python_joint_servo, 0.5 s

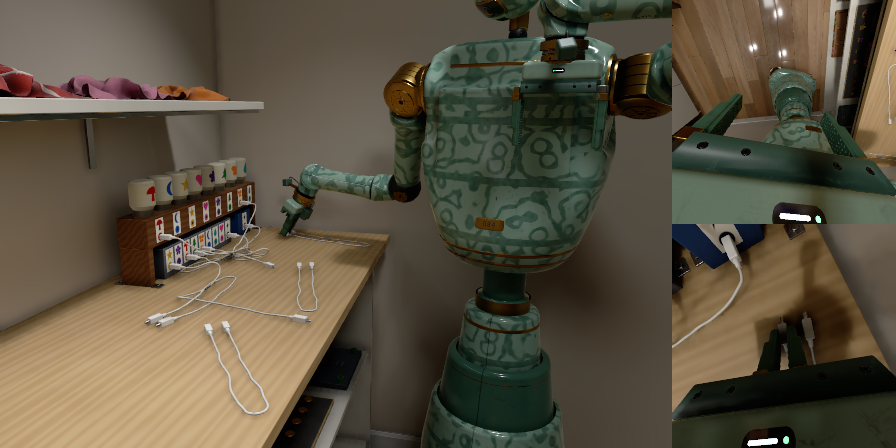R joints -28 10 83 92 52 -79 30, -56 -714 17, 5 -50 -87, -100 -10 0, 11. L joints 117 42 -87 133 -102 112 -125, 295 141 359, 0 0 -100, 0 -100 0, 110. Torso joints 407. Base. Camera 1195 317 412, -81 -54 -22, -56 83 0
right.servo_j([-0.489, 0.176, 1.450, 1.604, 0.906, -1.376, 0.519])
right.gripper.move(0.011)
left.servo_j([2.041, 0.734, -1.519, 2.321, -1.773, 1.952, -2.176])
left.gripper.move(0.110)
torso.move(0.407)
base.move(0.000, 0.000, 0.000)

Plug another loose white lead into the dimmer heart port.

right.servo_j([-0.519, 0.184, 1.457, 1.791, 1.000, -1.580, 0.658])
right.gripper.move(0.000)
left.servo_j([2.040, 0.734, -1.519, 2.320, -1.773, 1.952, -2.176])
